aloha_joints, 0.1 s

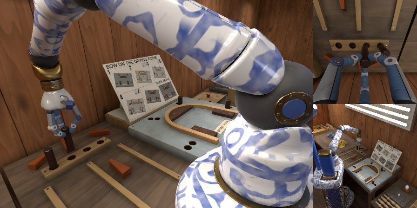R joints 16 50 -33 76 29 62 -64, 519 -328 133, 1 -1 -100, 98 18 0, 18, tips 0 -16 145, 15 9 146, -16 9 145. Torso joints 575. Base. Camera 283 223 414, -13 -92 -37, -98 17 -6
[0.280, 0.878, -0.582, 1.322, 0.500, 1.079, -1.108, 0.13, 0.000, -0.016, 0.145, 0.015, 0.009, 0.146, -0.016, 0.009, 0.145, 0.575, 0.000, 0.000, 0.000]

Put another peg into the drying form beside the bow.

[0.314, 0.797, -0.598, 1.383, 0.470, 1.096, -1.163, 0.13, 0.000, 0.010, 0.128, -0.019, -0.011, 0.117, 0.018, -0.010, 0.117, 0.575, 0.000, 0.000, 0.000]
